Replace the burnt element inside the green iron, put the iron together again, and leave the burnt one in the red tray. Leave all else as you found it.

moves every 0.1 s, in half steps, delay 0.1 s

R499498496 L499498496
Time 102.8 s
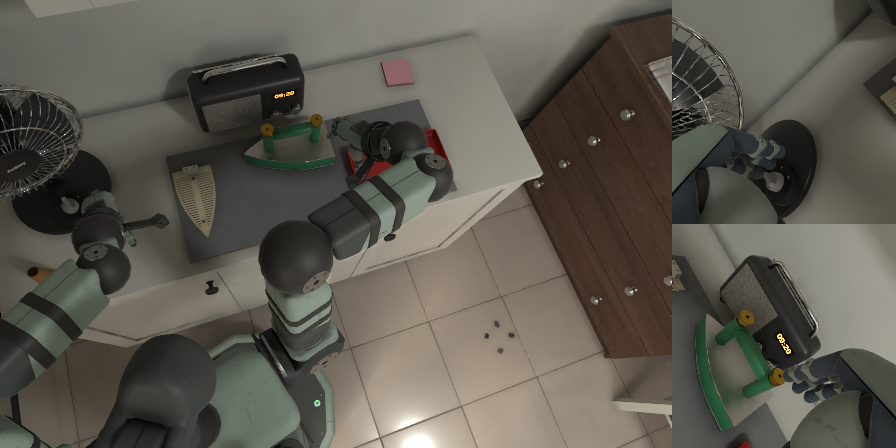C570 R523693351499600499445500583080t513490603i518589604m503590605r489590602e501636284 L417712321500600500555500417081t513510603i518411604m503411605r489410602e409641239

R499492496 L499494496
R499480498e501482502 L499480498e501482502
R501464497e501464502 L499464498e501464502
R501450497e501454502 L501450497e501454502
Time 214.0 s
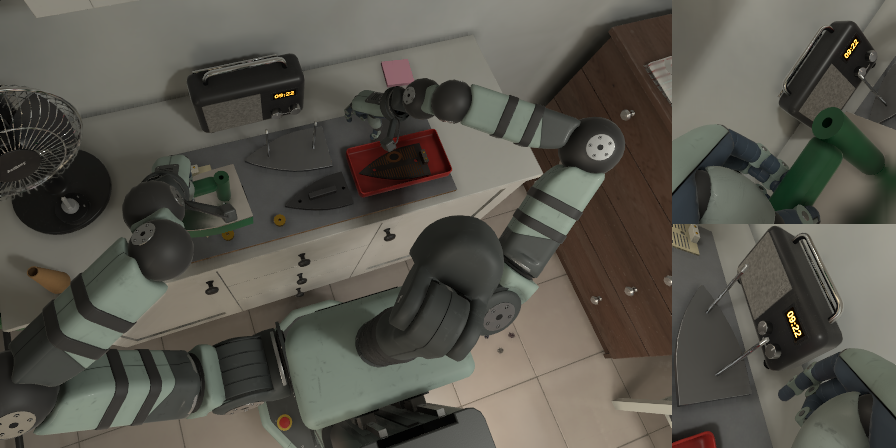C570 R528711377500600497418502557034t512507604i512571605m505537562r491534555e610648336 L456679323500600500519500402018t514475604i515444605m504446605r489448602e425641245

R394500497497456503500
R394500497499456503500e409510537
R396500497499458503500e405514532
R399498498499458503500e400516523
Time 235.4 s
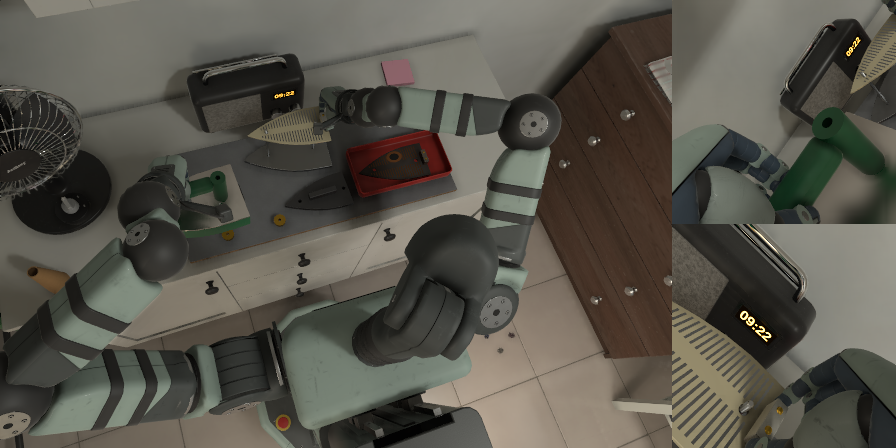C570 R515719384487599496471500596016t513520605i512561606m506538553r491536547e588647343 L455679323500600500519500402018t514475604i515444605m504446605r489448602e424641245

R501544497
R504550499
R502550499e494532519
R502550499e493534520
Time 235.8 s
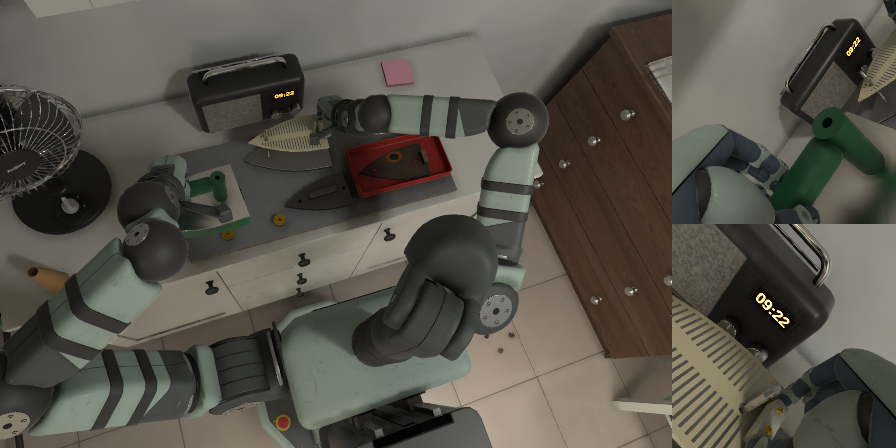C570 R514728384489599496470501595016t513520605i512561606m506538553r491536547e586652346 L454680323500600500519500402018t514475604i515444605m504446605r489448602e424641245

R502548499
R503544497
R503538497
R501532497
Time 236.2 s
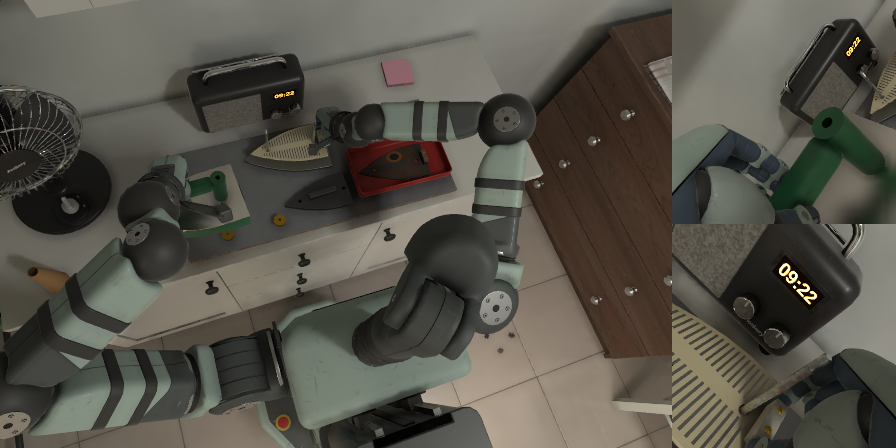C570 R515739384488599496470501595016t513520605i512561606m506538553r491536547e585657349 L454680323500600500519500402018t514475604i515444605m504446605r489448602e424641245

R502530499
R504520500
R506512500
hold
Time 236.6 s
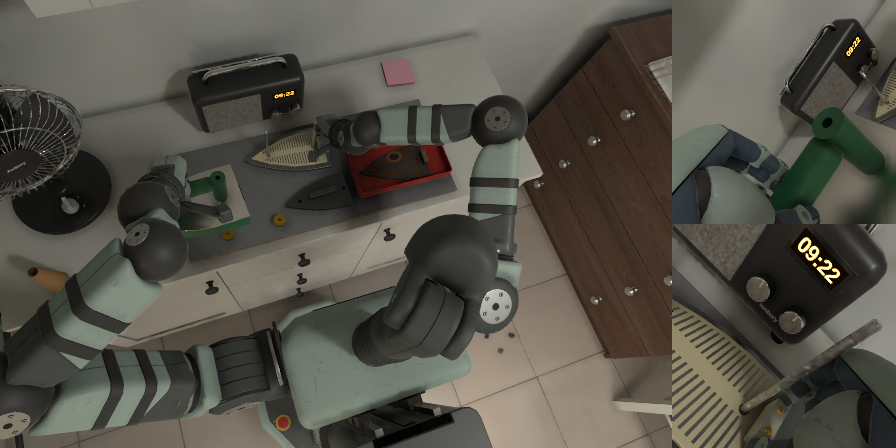C570 R515744384488599496470501595016t513520605i512561606m506538553r491536547e585660350 L454680323500600500519500402018t514475604i515444605m504446605r489448602e424641245

R504500499
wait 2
Rt501520494i503480495
Rt500511498i502492500m500497509r500498503
Rt500494502i501508502m499506534r500495521
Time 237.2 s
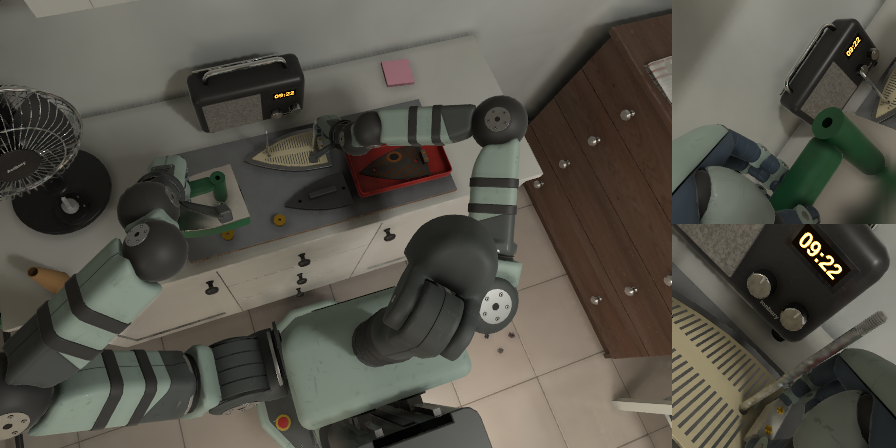C570 R515745384488599496470501595016t513520605i512561606m506537553r491536547e585660350 L454680323500600500519500402018t514475604i515444605m504446605r489448602e424641245

Rt500478500i504522500m498534549r499515549
Rt499472498i504522498m498548541r498544551
Rt500476497i503516498m499543520r498559533
Rt500486497i502509497m499522503
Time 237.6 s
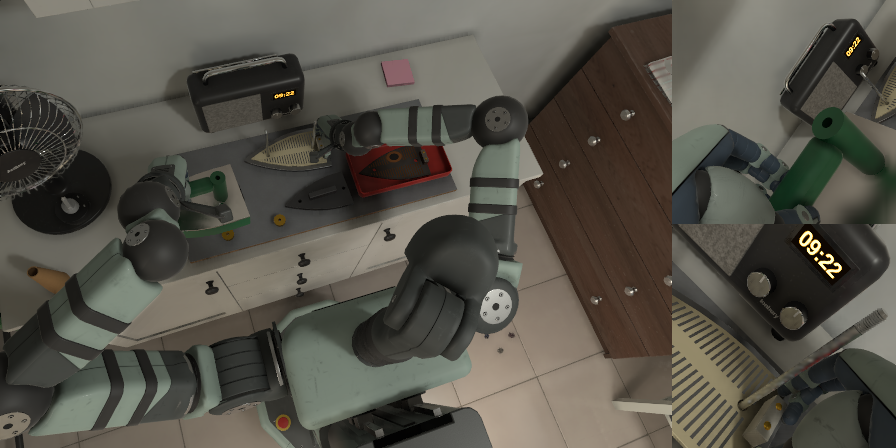C570 R515745384488599496470501595065t512499605i516582606m504571605r490558601e585660350 L454680323500600500519500402018t514475604i515444605m504446605r489448602e424641245

Ri502506498m500513499r500520499
Rr500507498
Ri501501500
R502492499t500507501i500493501m500496500r500499499
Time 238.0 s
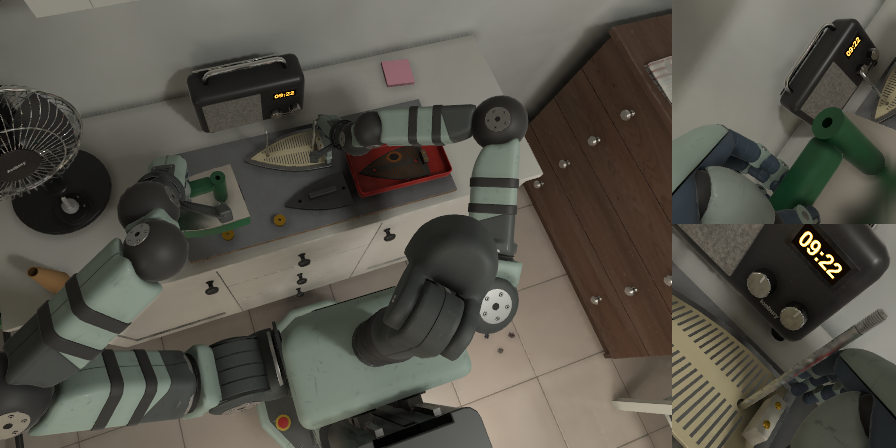C570 R515745384488599496470501595080t512490603i518589604m503589605r489589603e585660350 L454680323500600500519500402018t514475604i515444605m504446605r489448602e424641245

R501474497t500511501i500489501m500491500r500494500
R501452497t500513501i500487501m500489500r500491500
R501432497t500512500i500489500m500489500r500490500
R501418497t500511500i500489500m500489500r500489500e511464479
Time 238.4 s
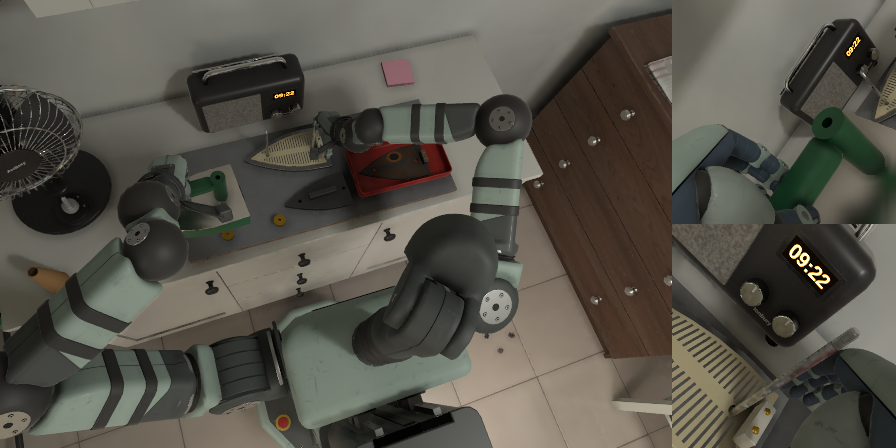C570 R515738384488599496470500595064t513501604i518577605m503579605r489583602e586655347 L454680323500600500519500402018t514475604i515444605m504446605r489448602e424641245

R501410497t500506500i500495500m500489500r500489500e510462477
R500408496t500507500i500495500m500495500r500489500e508462476
R499410492i500496500m500495500r500495500
R498422477499498498500t500504500i500498500m500501500r500495500
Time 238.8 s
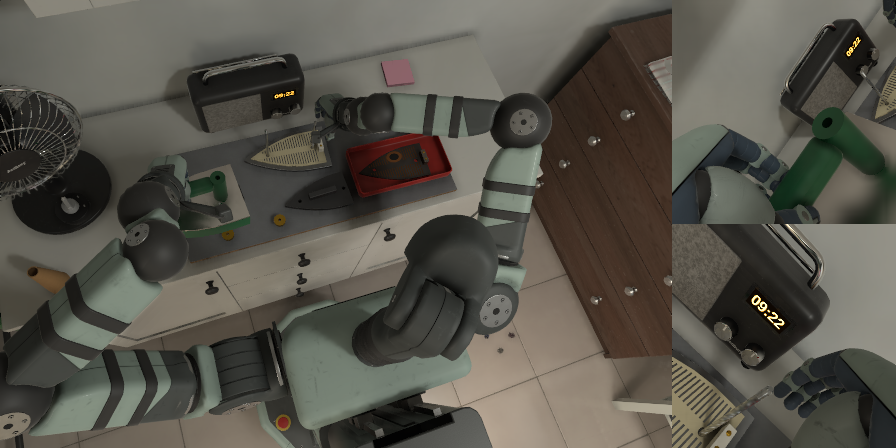C570 R515719384488599496470500595045t513511604i518568605m503569605r489569602e589647342 L455679323500600500519500402018t514475604i515444605m504446605r489448602e424641245

R491452443502488495500t500499500m500499500r500499500
R486480411505478492500t500501500i500499500r500498500
R485496397507476489500t500508499i500495500m500496500
R486508396507476489500t500501500i500499500m500498500
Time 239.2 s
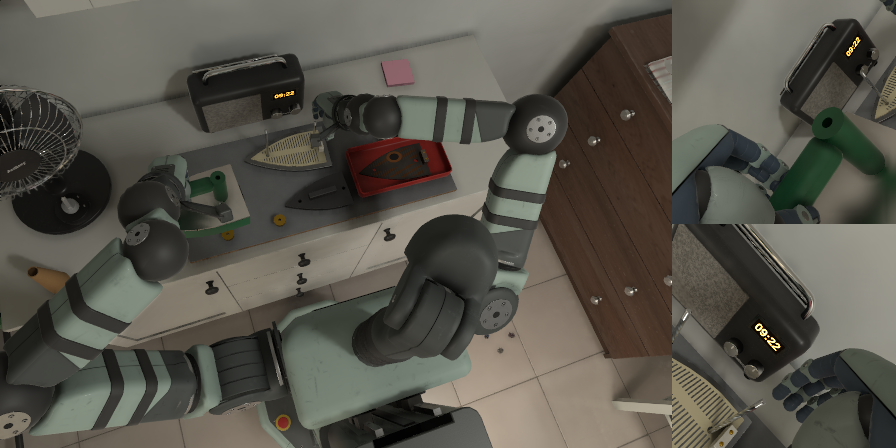C570 R513711371493600497460500592042t513513604i518566605m503568605r489567602e588639336 L455680323500600500519500402018t514475604i515444605m504446605r489448602e424641245

R494532404505476490500e478490491
R508554424503480490500e479506506
R520574458e484522521
R527578488e490532530
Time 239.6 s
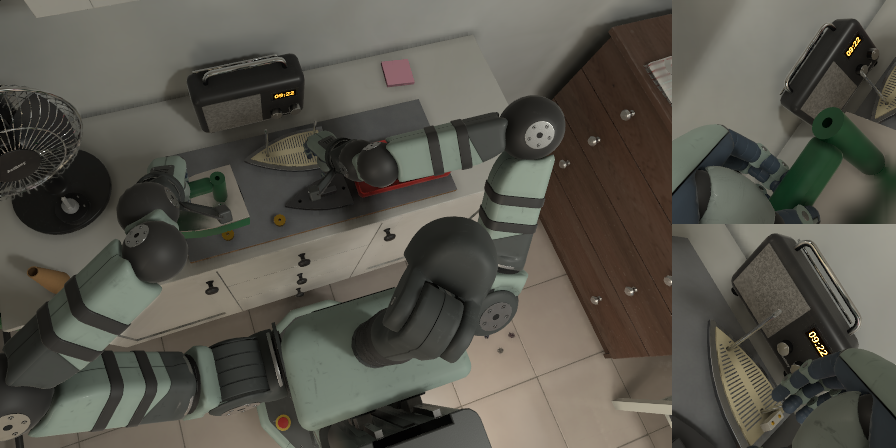C570 R512719353501600501447500585039t513514604i518565605m503566605r489566602e583639336 L454679323500600500519500402018t514475604i515444605m504446605r489448602e424641245

R523564500e496532529
R518542502
R510520498
hold
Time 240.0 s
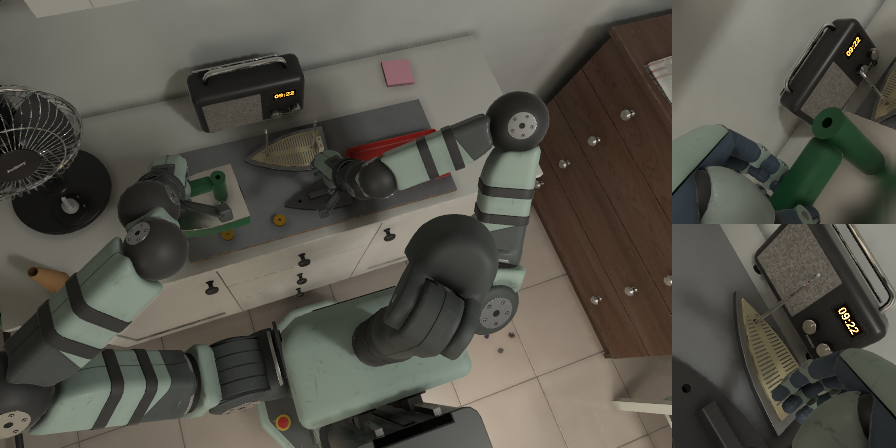C570 R516731353501600500447500585039t512513604i518565605m503566605r489566602e583644341 L454680323500600500519499402018t514475604i515444605m504446605r489448602e424641245

hold
hold
R502518499500494500500t500502500i500498500m500498500r500497500
R503540501500490500500t500504500m500499500r500496500
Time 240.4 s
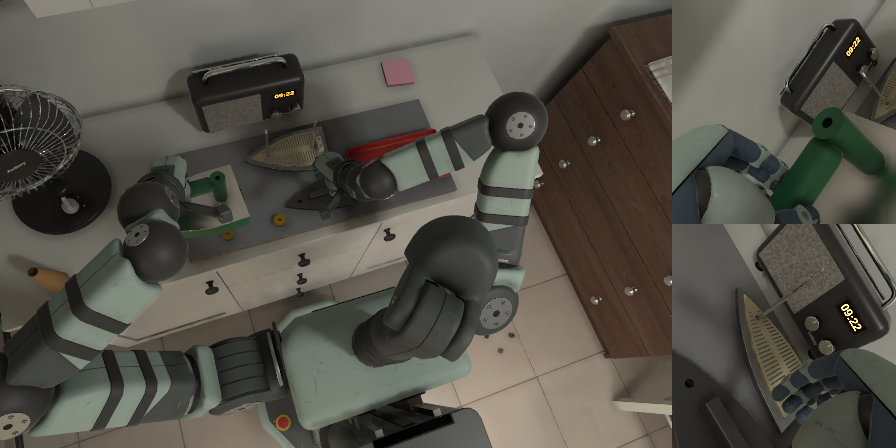C570 R516731352500600500446500584039t512513604i518565605m503566605r489566602e583645341 L454680323500600500519500402018t514475604i515444605m504446605r489448602e424641245

R503550501500490500500t502520496i500489498m500494499
R503550501500492500500t500501500i500498500m500498500
R504546499t501511498i500493499m500495499
R503536497t499492502i500504501m500500501
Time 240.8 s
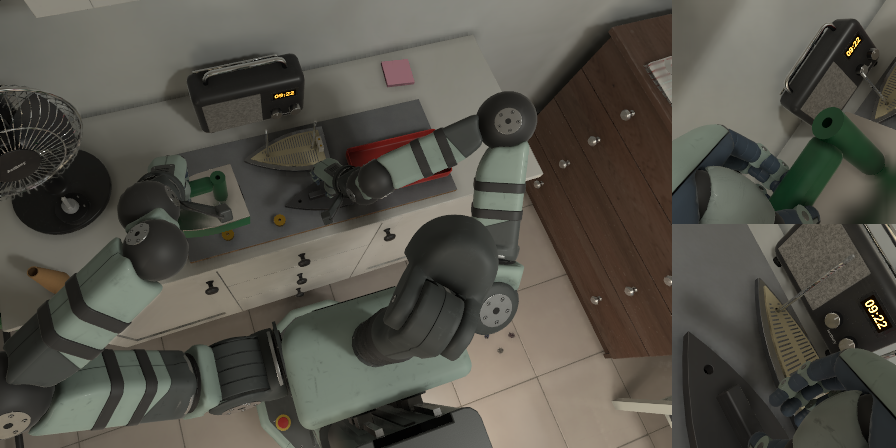C570 R517742353501600500441501581025t513523603i518559605m503562605r489563602e581652346 L454680323500600500519500402018t514475604i515444605m504446605r489448602e424641245

R501520497
Rt499492501
Rm500501500
hold
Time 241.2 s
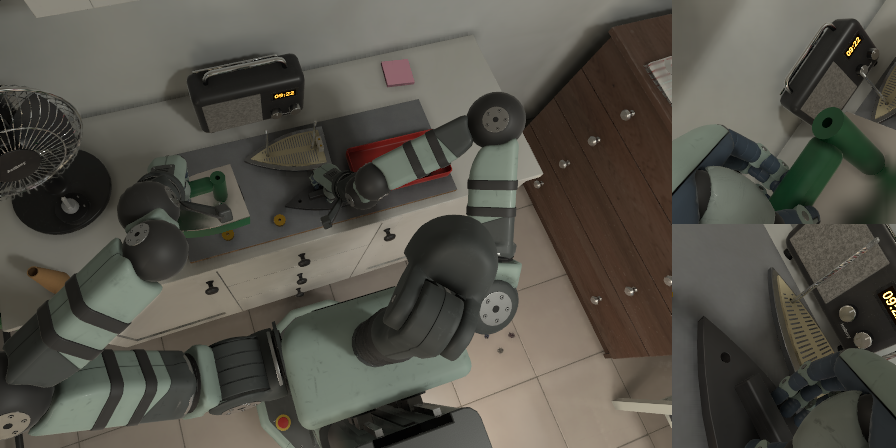C570 R516746353501600500441500581032t512517605i518562605m503562606r489563602e580654347 L454680323500600500519500402018t514475604i515444605m504446605r489448602e424641245

Rt500503500i500498500m500498500r500498500
Rt500505500i500495500m500495500r500495500
Rt500505500m500495500r500495500
Rt500505500i500495500m500494500r500495500
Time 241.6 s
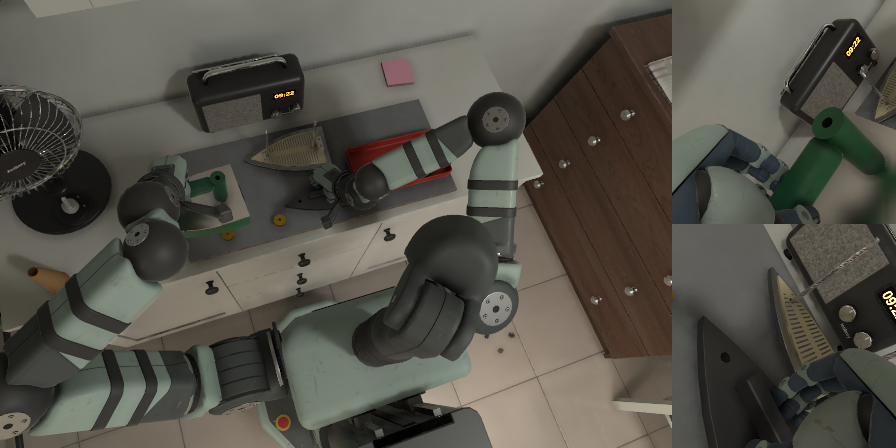C570 R516746353501600500441500581025t512521604i518558605m503558605r490559602e580654347 L454680323500600500519500402018t514475604i515444605m504446605r489448602e424641245

Rt500504500i500495500m500495500r500495500
Rt500504500i500495500m500495500r500495500
Rt500504500i500495500m500494500r500495500
Rt500504500i500495500m500494500r500495500
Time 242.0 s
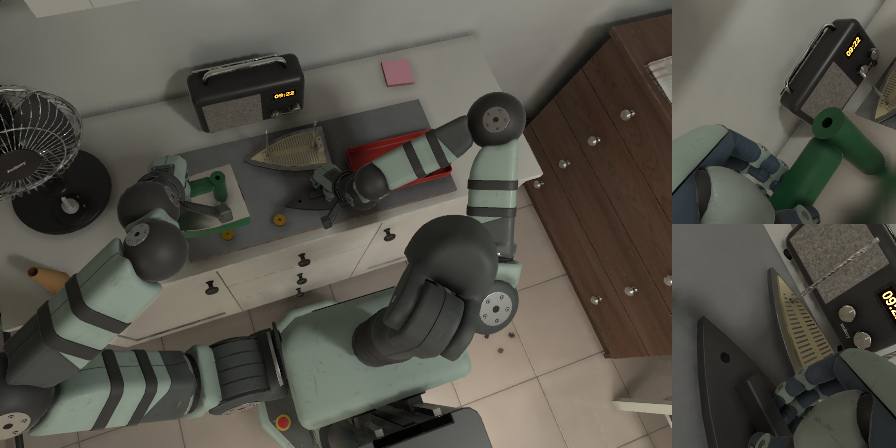C570 R516746353501600500441500581015t513525604i518553606m503552606r490553602e580654347 L454680323500600500519500402018t514475604i515444605m504446605r489448602e424641245

Rt500504500i500500499m500494500r500495500
Rt500499500i500501500m500494500r500495500
Rt501510497i500492498m500497498r500494500
Rt503528487i499481493m500492495
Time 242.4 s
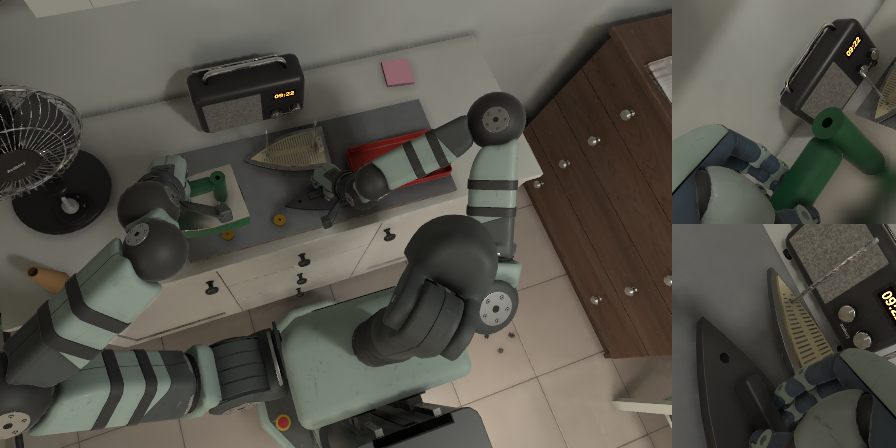C570 R516746353501600500441500581011t513526605i518553606m503548607r489547602e580654347 L454680323500600500519500402018t514475604i515444605m504446605r489448602e424641245

Rt506542473i499473487m501487491
Rt507543470i498472485m501485491
Ri499472485r501492496
Rr501491496
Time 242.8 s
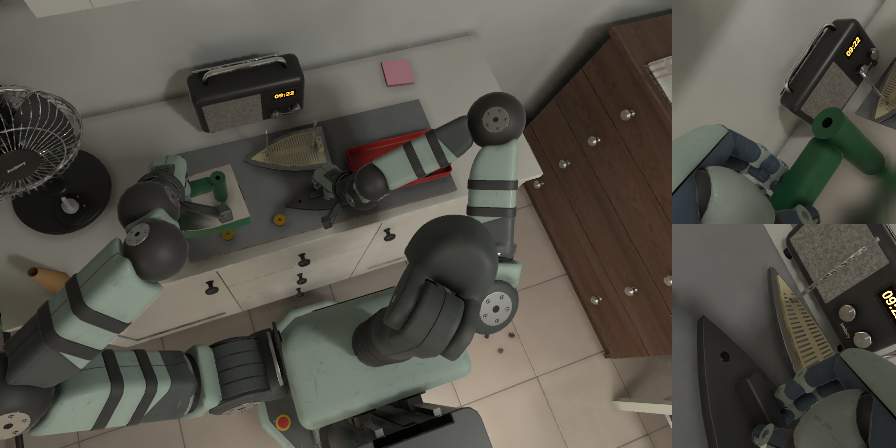C570 R517746353501600500441500581007t515530604i518551605m505548605r489545603e580654347 L455680323500600500519500402018t514475604i515444605m504446605r489448602e424641245

R499496498501498502500t505541471
R501480497r502494497
R501460497500500500500r501496498
R497434499e519464478
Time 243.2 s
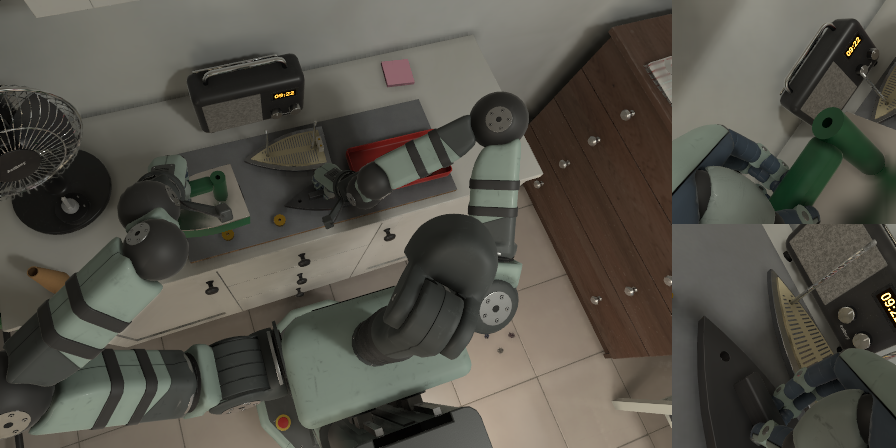C570 R517743353501600500440500580007t516530604i518551605m506548605r490543602e582652346 L454680323500600500519499402018t514475604i515444605m504446605r489448602e424641245

R494412496r501494497e523458470
R490400495
R485398493
R480398493
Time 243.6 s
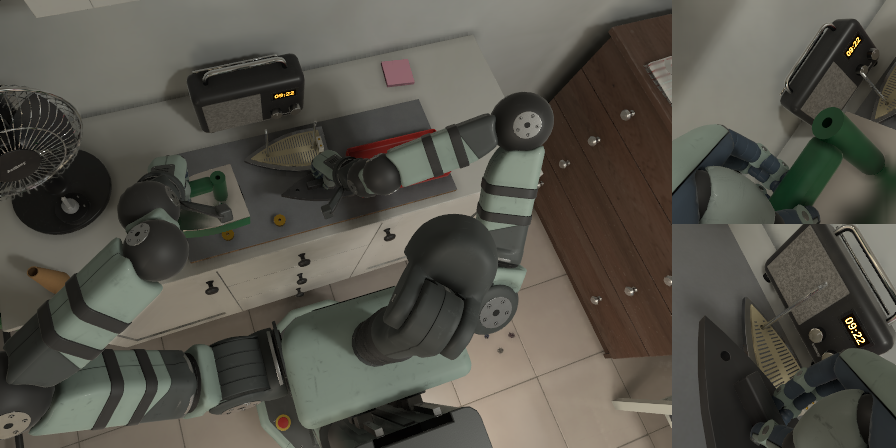C570 R514724352501600500440500580007t516530604i518551605m506548605r490543602e586642339 L455679323500600500519500402018t514475604i515444605m504446605r489448602e424641245

R475400497500502500500
R470418522502504499500t503541472
R465442549502506499500
R461470572500508500500
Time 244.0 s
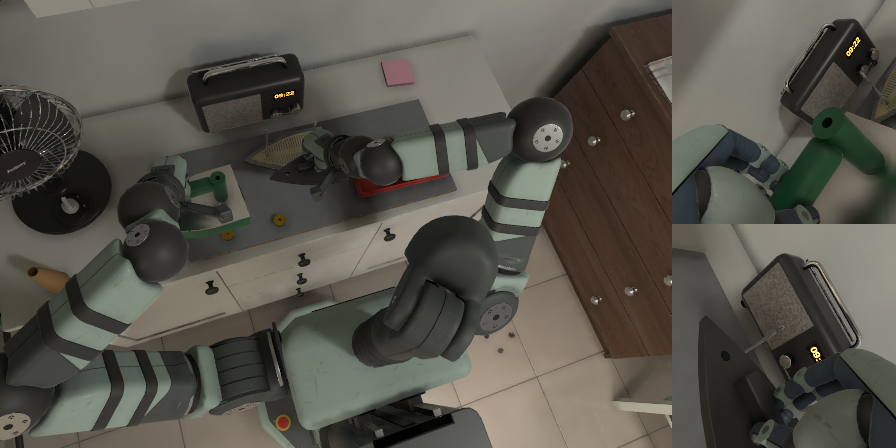C570 R508708357501600501442500582007t516530604i518551605m506548605r490543602e584636333 L454679322500600500519500402018t514475604i515444605m504446605r489448602e424641245

R461490583500508500500e455524523
R463500584500508500500e454528526
R469498576501508502500
R476494556503506501500
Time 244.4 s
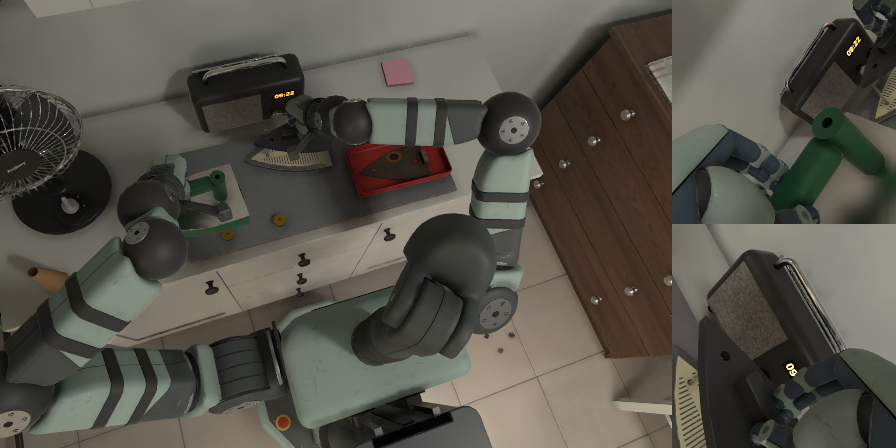C570 R500708375502600500447501585007t516530604i518551605m506548605r490543602e575640337 L454680323500600499519499402018t514475604i515444605m504446605r489448602e424641245

R486494535503504501500t502541472
R494492517
hold
hold
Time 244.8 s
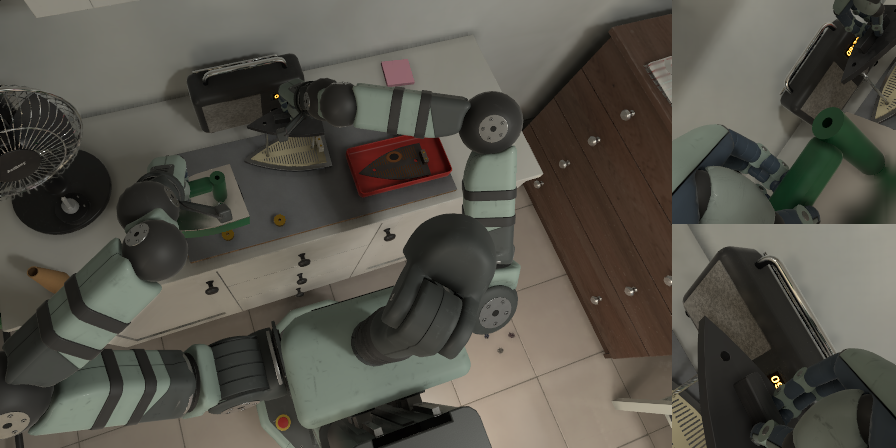C570 R497709380501600500449500586007t515530604i518551605m506548605r490543602e572642338 L454680323500600500519500402018t514475604i515444605m504446605r489448602e424641245

hold
Rt505540473r501494497
hold
Rt506540473
hold
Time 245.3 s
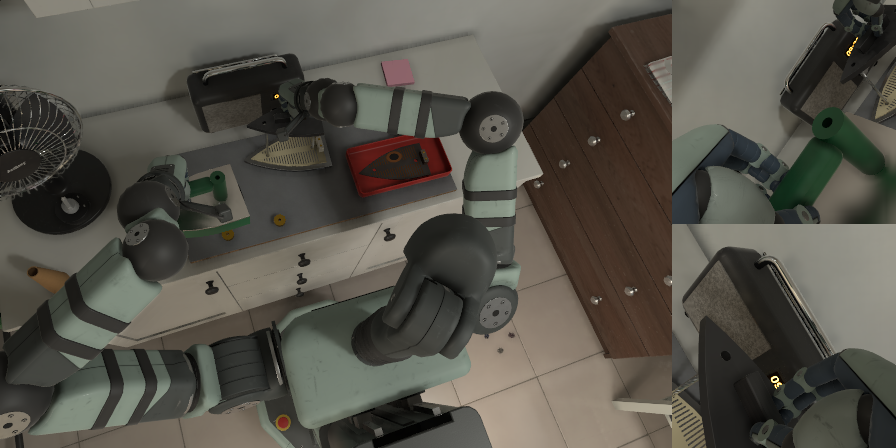C570 R497709380501600500449500586007t517529604i518551605m506547605r490542601e572642338 L454680323500600500519500402018t514475604i515444605m504446605r489448602e424641245

Rt504540473r500496498
Rm499487493r500498499
hold
hold
